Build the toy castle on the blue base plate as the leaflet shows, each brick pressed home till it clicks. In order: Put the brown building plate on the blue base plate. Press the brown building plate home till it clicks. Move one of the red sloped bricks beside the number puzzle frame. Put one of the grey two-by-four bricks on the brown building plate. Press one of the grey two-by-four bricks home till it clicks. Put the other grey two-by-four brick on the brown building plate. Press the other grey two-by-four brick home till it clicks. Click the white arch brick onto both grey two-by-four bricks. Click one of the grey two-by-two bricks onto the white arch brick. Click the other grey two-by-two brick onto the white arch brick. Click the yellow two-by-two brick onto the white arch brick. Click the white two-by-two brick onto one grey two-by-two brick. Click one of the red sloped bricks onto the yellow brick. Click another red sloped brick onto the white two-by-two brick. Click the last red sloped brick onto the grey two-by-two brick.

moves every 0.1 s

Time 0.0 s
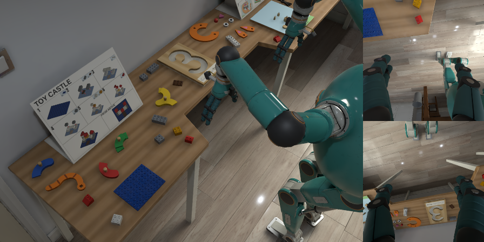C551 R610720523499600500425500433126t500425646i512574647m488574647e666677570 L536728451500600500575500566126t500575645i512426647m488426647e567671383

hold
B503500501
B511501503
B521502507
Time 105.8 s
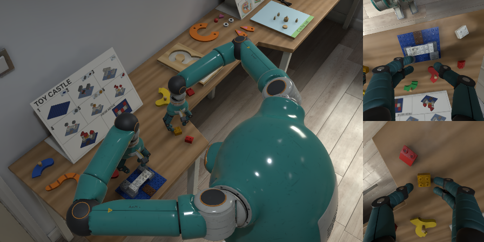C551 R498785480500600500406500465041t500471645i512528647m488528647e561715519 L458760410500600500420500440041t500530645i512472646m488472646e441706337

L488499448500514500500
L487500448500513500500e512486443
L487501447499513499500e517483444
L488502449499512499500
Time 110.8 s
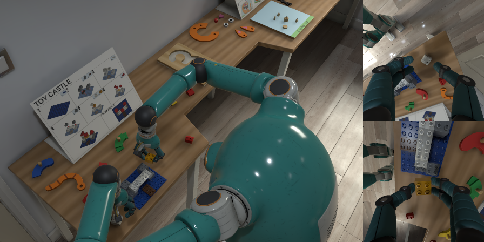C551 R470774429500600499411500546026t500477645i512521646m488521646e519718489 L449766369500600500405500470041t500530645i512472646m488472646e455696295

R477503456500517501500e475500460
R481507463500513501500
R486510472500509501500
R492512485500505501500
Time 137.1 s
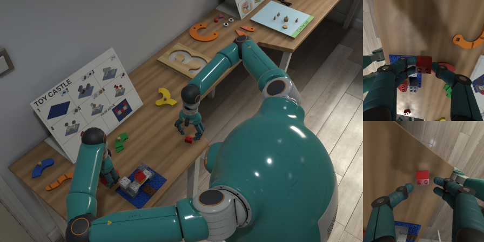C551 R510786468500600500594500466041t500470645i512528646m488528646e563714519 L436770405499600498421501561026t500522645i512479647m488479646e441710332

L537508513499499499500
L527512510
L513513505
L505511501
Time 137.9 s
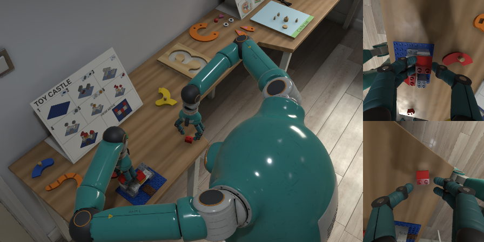C551 R510786468500600500594500466041t500470645i512528646m488528646e563714519 L448776409500600497420502561026t500522645i512479647m488479646e441713337

hold
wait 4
L501502499499499501500t500480492i500518494m500516495
L502505499t500478491i500518493m500517494
L502505500499500500500i500519493
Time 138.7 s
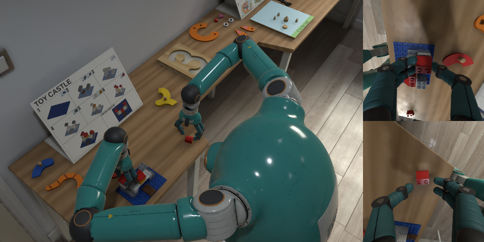C551 R510786468500600500594500466041t500470645i512528646m488528646e563714519 L449777409499600497420501560026t500522645i512480647m488479646e441714337

L501503501m500517494
L500502501
L500503500
L500505500
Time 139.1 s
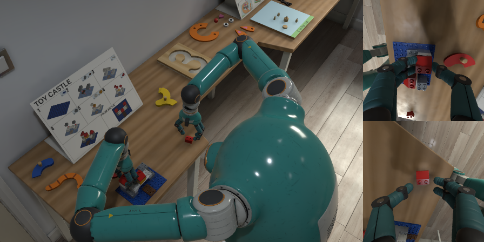C551 R510786468500600500594500466041t500470645i512528646m488528646e563714519 L449778409500600496420502560026t500522645i512480646m488479646e442714338

L500507500
L500509500
L500511499
L500510499
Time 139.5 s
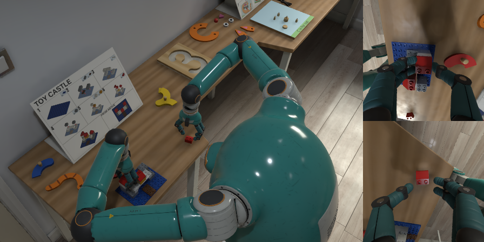C551 R510786468500600500594500466041t500470645i512528646m488528646e563714519 L449779409499600496420502560025t500522644i512480646m488479646e442715338

hold
hold
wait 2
R498502502 L500505500t500480492i500517494m500516495
R497505503 L500501500t500485495i500513496m500512497
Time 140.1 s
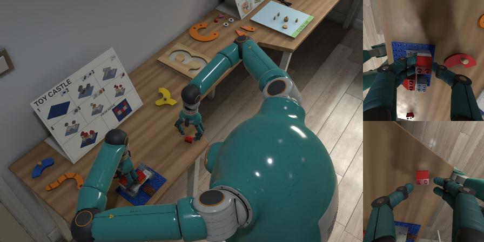C551 R510786468500600500594500466041t500470645i512528646m488528646e563714519 L449779409500600496420502560025t500522644i512480646m488479646e442715338

R498509503 L500500500t500495499i500505499m500504499
R499512501 Lt500501500i500499500m500499500
R501513500 L500500500t500502500i500498500m500498500
R501512500 L500499500t500503500i500497500m500497500
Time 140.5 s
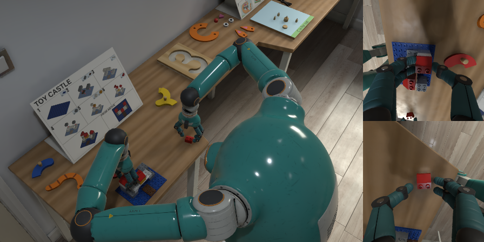C551 R510791469500600500594500466041t500470645i512528646m488528646e563717519 L449779409500600496420502560030t500524645i512478647m488477646e442715338

R500508500 L500497500t500504500i500496500m500496500
R500505500t500503500i500497500m500497500 L500493500
R500503500t500504500i500496500m500496500 L500485500i500496500
Ri500496500 L500477499t500501500m500498500
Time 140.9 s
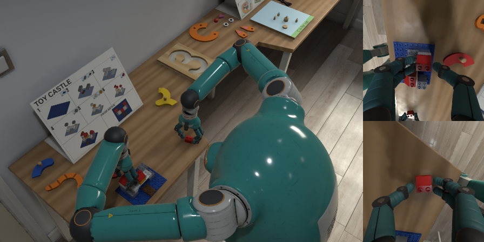C551 R510793469500600500594500466039t500471645i512527646m488527646e563718519 L449776409500600496420502560037t500528645i512474647m488474646e441713337

Rt500504500i500496500m500496500 L501466493501500500500t500501500
Rt500504500i500496500m500496500 L502460484
Rt500504500i500496500 L504470471502500500500t500501501
Rt500501500i500496500m500496500 L505486461502500499500
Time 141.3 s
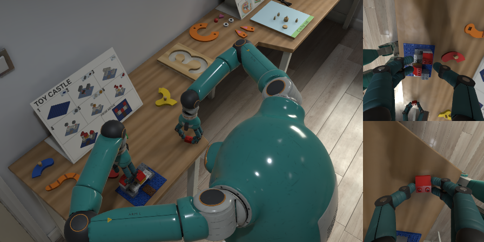C551 R510793469500600500594500466030t500476645i512523646m488523646e563718519 L450761403499600499420500560039t500529645i512472647m488472646e441705329

Rt500502500i500499500m500499500 L505502464m500499500
Rt500509497i500494498m500494498 L503511476501500499500
Rt500516495i500490497m500490497 L502514488
Rt500517494i500488496m500488496 L501512496
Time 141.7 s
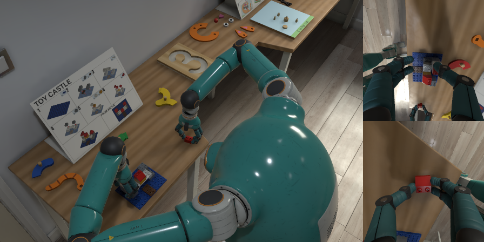C551 R510793469500600500594500466027t500478645i512521646m488522646e563718519 L451764391500600500420500560040t500529646i512472647m488472646e444705317

Rt500517494i500487496m500487496 L500507500
hold
hold
hold
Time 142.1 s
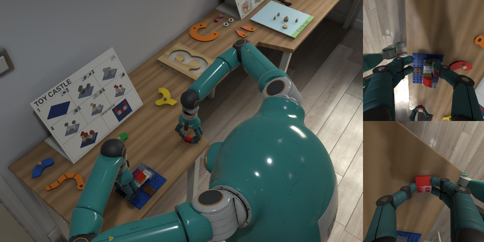C551 R510793469500600500594500466026t500478645i512521646m488522646e563718519 L451765391500600500420500560040t500529646i512472647m488472646e444706317

R500492500
R499483499500501500500
R494470496500503500500e493482501
R489463491500504500500
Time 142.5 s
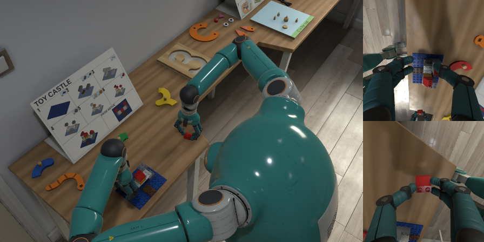C551 R508784468499600500593500463026t500478645i512521646m488522646e562714519 L451765391500600500420500560040t500529646i512472647m488472646e444706317

R479464482500505499500
R470473473500506499500
R464483468500507499500
R462492467500507499500
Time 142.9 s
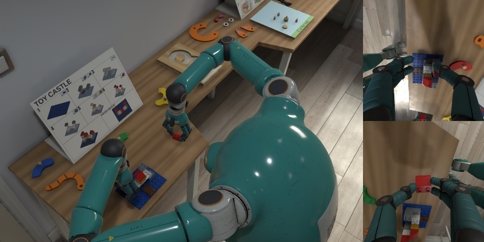C551 R495774456501600500589499455026t500478645i512521646m488522646e547711514 L451765391500600500420500560040t500529646i512472647m488472646e444706317

R461497466499507500500
R461500465499507500500
R461501465500507500500
R461501466500507500500
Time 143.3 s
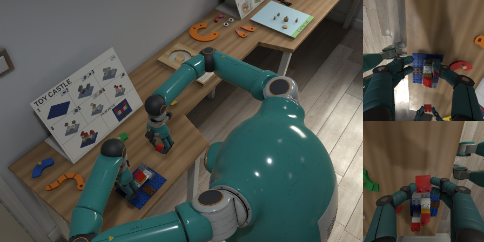C551 R478773441502600499584498446026t500478645i512521646m488522646e528714500 L451765391500600500420500560040t500529646i512472647m488472646e444706317

R462502467500506501500
R465503470500505501500e472499466
R473507476500504501500
R481511483500503501500
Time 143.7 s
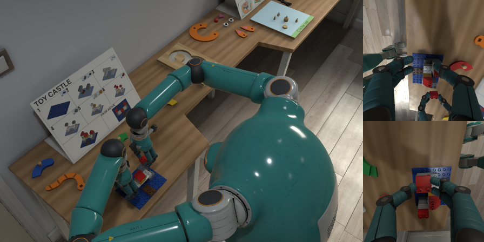C551 R465776429502600499580498440026t500478645i512521646m488522646e516715485 L451765391500600500420500560040t500529646i512472647m488472646e444706317

R491512492
R497511498
hold
hold
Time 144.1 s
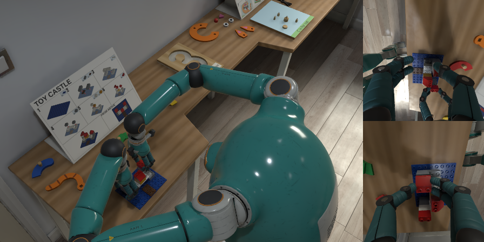C551 R463779428501600499579498439026t500478645i512521646m488522646e514717482 L451765391500600500420500560040t500529646i512472647m488472646e444706317

R500500500
hold
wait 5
R500503500500500498500t500521491i500483494m500483494
R499505499500499496500t500522491i500482494m500482494
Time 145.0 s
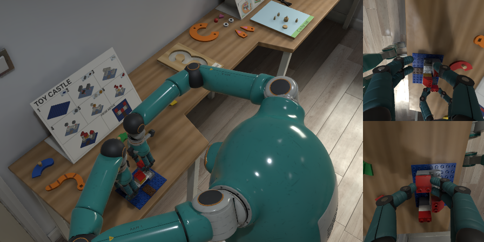C551 R463780428503600499579497439026t500479645i512521646m488521646e514717482 L451765391500600500420500560040t500529646i512472647m488472646e444706317

R499504499
R499502500
R500502500
R500504500
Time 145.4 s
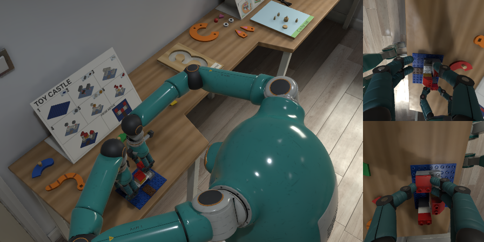C551 R463781428504600499580496440025t500479645i512521646m488521646e514718481 L451765391500600500420500560040t500529646i512472647m488472646e444706317

R500505500
R500508500
R500511500
R500512500
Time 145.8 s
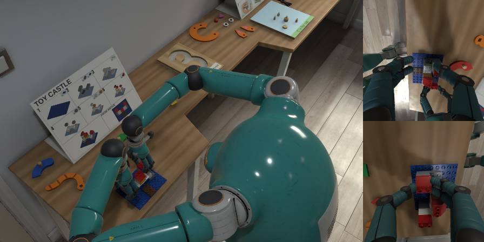C551 R463782428504600499580496440025t500479644i512521646m488521646e514719480 L451765391500600500420500560040t500529646i512472647m488472646e444706317

R500511500
hold
hold
R501510500
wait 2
R500505500
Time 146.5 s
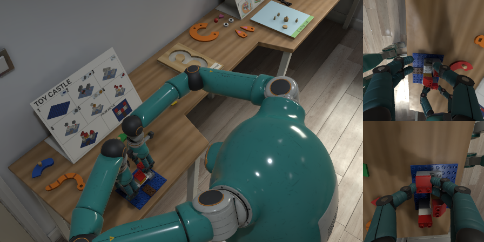C551 R463782428504600499580496440025t500479644i512522646m488521646e514719481 L451766391500600500420500560040t500529646i512472647m488472646e444706317

R500501500t500516494i500486496m500487496 L499500500
R500501500t500506498i500495499m500495499
R500501500t500499500i500501500m500501500
Rt500498500i500502500m500502500
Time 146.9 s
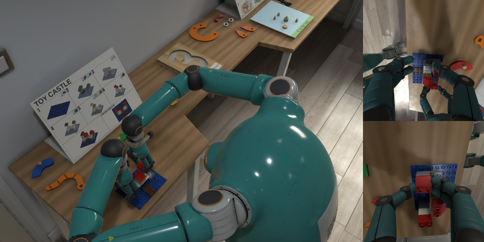C551 R463782428504600499580496440029t500477645i512523647m488523646e514719481 L451765391500600500420500560040t500529646i512472647m488472646e444706317

R500501500t500497500i500503500m500503500
Rt500496500i500504500m500504500
Rt500495500i500505500m500504500
Rt500496501i500503500
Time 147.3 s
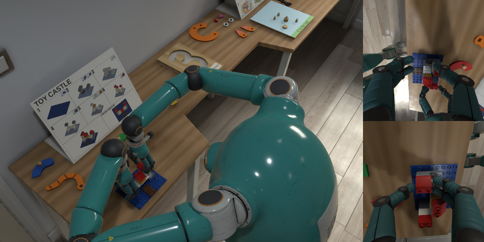C551 R463782428504600499580496440037t500473645i512527647m488527646e514719481 L451765391500600500420500560040t500529646i512472647m488472646e444706317

Ri500502500m500502500
Rt500498501
Rt500499500
R500500500
R500499500
R500496500
R500493500
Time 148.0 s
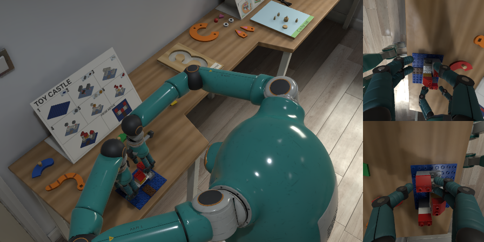C551 R463781428504600499580496440041t500470645i512528647m488528646e514718481 L451765391500600500420500560040t500529646i512472647m488472646e444706317

R500487500
R501480501
R503470505
R507464511501500501500
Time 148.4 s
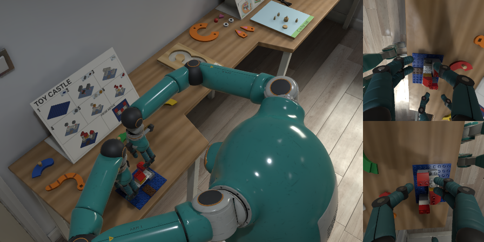C551 R464771429504600499580496440041t500470645i512528647m488528646e514714482 L451765391500600500420500560040t500529646i512472647m488472646e444706317

R513466522e513479524
R520475532500500501500e521484532
R524487539500500501500e528491536
R525496540500500501500
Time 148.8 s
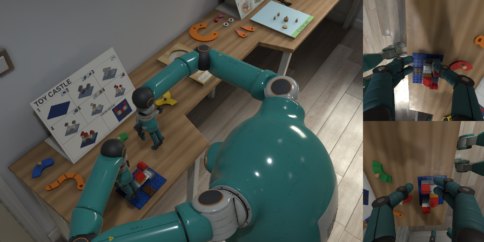C551 R471762441501600500580499440041t500470645i512528647m488528646e522707495 L451765391500600500420500560040t500529646i512472647m488472646e444706317

R523501538
R521504533500500500500
R516508525
R510512517
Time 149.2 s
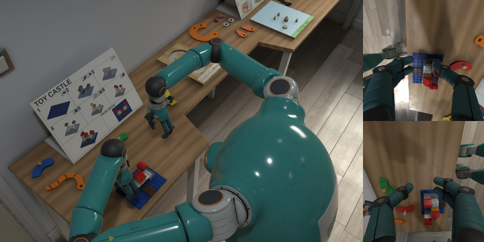C551 R481764456500600500580500440041t500470645i512528647m488528646e535708506 L451765391500600500420500560040t500529646i512472647m488472646e444706317

R505512508500500500500
R502510503
R500506500
hold
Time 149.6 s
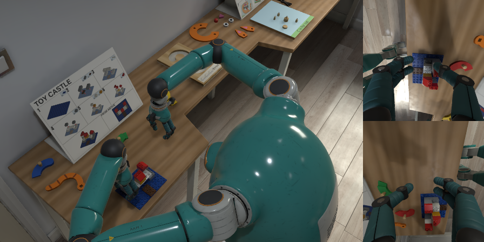C551 R482768458500600500580500440041t500470645i512528647m488528646e537710508 L451765391500600500420500560040t500529646i512472647m488472646e444706317

hold
hold
L499493498
L496486495
L489482484
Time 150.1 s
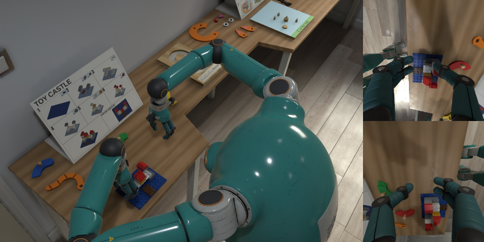C551 R481768458500600500580500440041t500470645i512528647m488528646e537710508 L451763391500600500420500560040t500529646i512472647m488472646e444704316

L482482472
R500500500 L477487462
L474495458
L474500458
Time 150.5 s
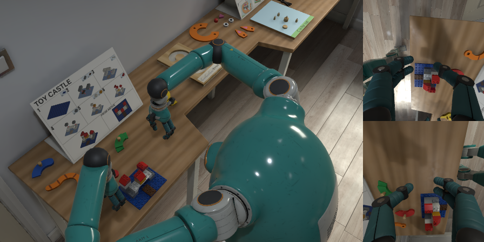C551 R481767458500600500580500440041t500470645i512528647m488528646e537710508 L441757375500600500420500560040t500529646i512472647m488472646e451697301

L477503462
L481508470
L487512480
L494513490
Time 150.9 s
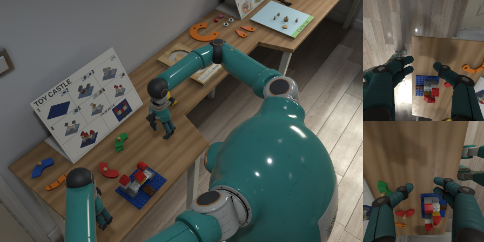C551 R481767458500600500580500440041t500470645i512528647m488528646e537710508 L433760362500600500420500560040t500529646i512472647m488472646e457693292

L498510497
L500506500
hold
hold
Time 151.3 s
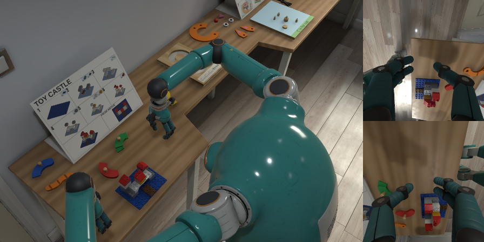C551 R481768458500600500580500440041t500470645i512528647m488528646e537710508 L433763361500600500420500560040t500529646i512472647m488472646e457694292

hold
hold
hold
hold
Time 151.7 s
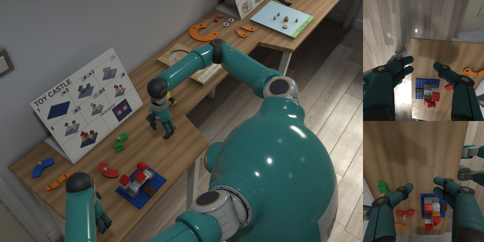C551 R481767458500600500580500440041t500470645i512528647m488528646e537710508 L433763361500600500420500560040t500529646i512472647m488472646e457694292

hold
hold
hold
hold
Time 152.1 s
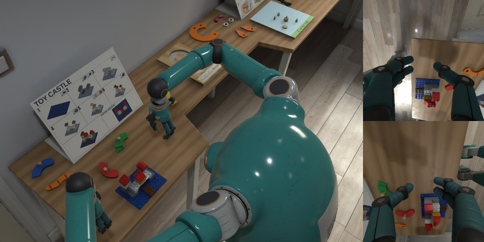C551 R481767458500600500580500440041t500470645i512528647m488528646e537710508 L433763361500600500420500560040t500529646i512472647m488472646e457694292

done
